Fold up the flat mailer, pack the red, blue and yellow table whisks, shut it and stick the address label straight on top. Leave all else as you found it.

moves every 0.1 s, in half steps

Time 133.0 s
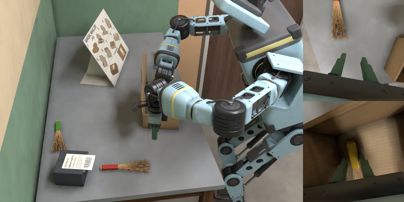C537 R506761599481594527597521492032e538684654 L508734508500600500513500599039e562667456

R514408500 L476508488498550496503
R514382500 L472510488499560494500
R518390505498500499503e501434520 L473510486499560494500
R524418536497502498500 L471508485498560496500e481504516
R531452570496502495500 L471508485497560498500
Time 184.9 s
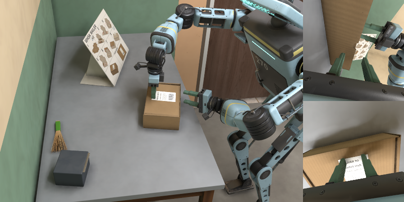C537 R506743592500600500507500600040e543671657 L543745589412510547490401501044e603705496

L482502502
L490500500
hold
hold
hold
R510510500
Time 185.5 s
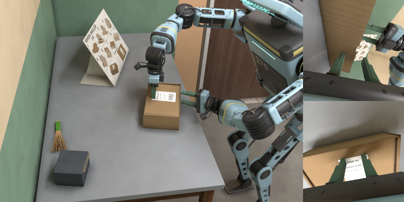C537 R506743592500600500507500600040e543671657 L540745590413510547489401501044e603705496

R526510498
R538510497
R546510498
R548508497
R548508497
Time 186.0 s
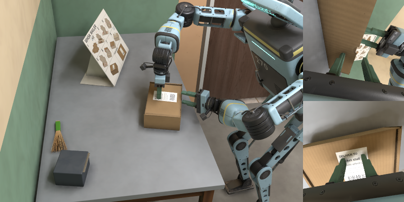C537 R514744591498600500506500600040e543669660 L541745589413510548489401501044e603705496

R547510496
R546510498
R548510497
R550510498
R550510498
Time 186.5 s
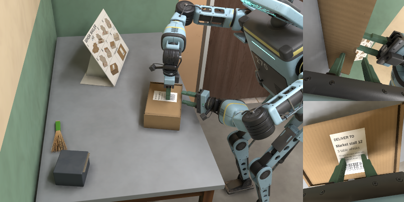C537 R525744590498600500506500600040e543668662 L541745589413510547489401501044e603705496

R547510499
R540510499
hold
R513508499
hold
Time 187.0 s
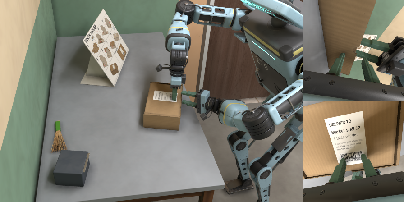C537 R531744590498600500506500600040e543668662 L541745589413510547489401501044e603705496

hold
R504508501499502497500
R504484501499502497524 L511494488502500501517e502492490
R502442501 L534482465e516484463
R499414519498502499536 L546472444500500500526e531474441
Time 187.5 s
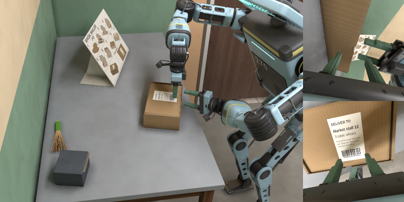C537 R532736590500600500507500600065e544666663 L545743584412510547489401501068e604704492

R502422553 L535460432e537464433
R505442581500500500522 L517456429500500500518e538456434
R504452596 L506454429e543454438
R504452596500500500516 L500450427500500500519e547448440
R507452595 L498450426e552450443
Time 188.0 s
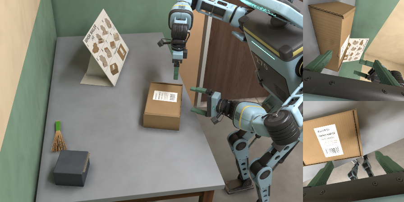C537 R533721613499600499507501600109e550658685 L548730565412510547489401501110e615692475

R505464574501500498500 L499462441e541458458
R502482536 L499482473
L499498494
R498502499
hold
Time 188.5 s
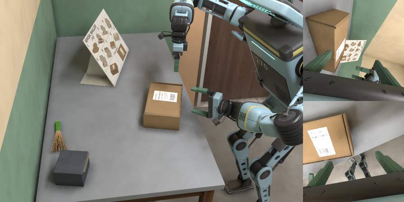C537 R534718620500600500507500600109e555657694 L548727559412510547489401501110e620686469

hold
L500500500
R499502502
hold
hold
hold
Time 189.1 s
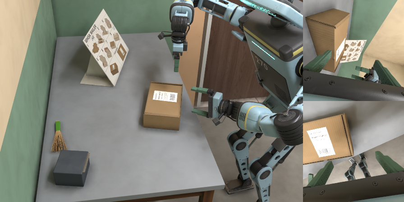C537 R534718620500600500507500600109e555658694 L548726559412510547489401501110e620686469

hold
hold
hold
hold
hold
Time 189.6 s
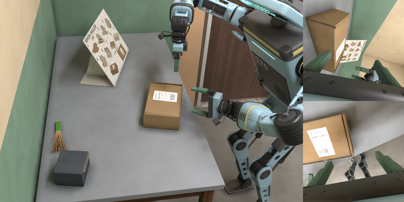C537 R534718620500600500507500600109e555658694 L548726559412510547489401501110e620686469

done
